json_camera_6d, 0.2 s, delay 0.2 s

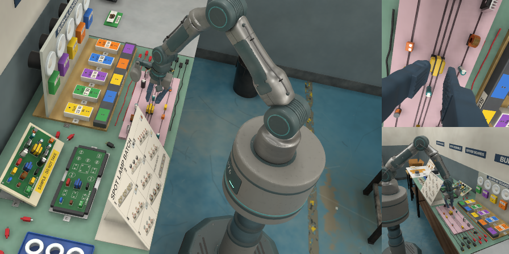R -173 -123 2035, -29 63 72, -95 -30 -12, 24. Base. Camera 1523, 15 -67 -73
{"arm": {"position": [-0.173, -0.123, 2.035], "rotation": [-0.138, 0.712, -0.688, -0.946, -0.300, -0.120], "gripper": 0.024}, "base": [0.000, 0.000, 0.000]}

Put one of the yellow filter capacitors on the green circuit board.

{"arm": {"position": [-0.113, -0.129, 2.083], "rotation": [-0.140, 0.714, -0.686, -0.948, -0.297, -0.115], "gripper": 0.024}, "base": [0.000, 0.000, 0.000]}
